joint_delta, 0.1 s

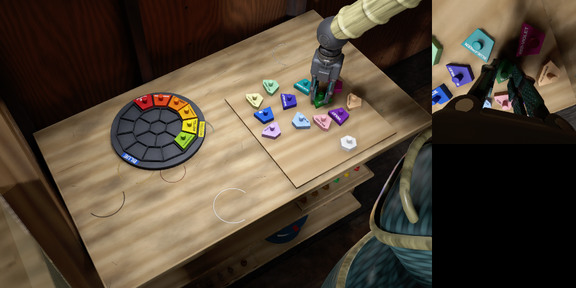R joints 148 28 -7 112 -35 -36 67, 645 -451 52, 0 0 -100, -86 -51 0, 28. Torso joints 447. Base. Camera 37 391 1188, 47 -34 -81, -63 -78 -4

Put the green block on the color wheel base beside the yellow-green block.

R496500499501499506500500 B500500500
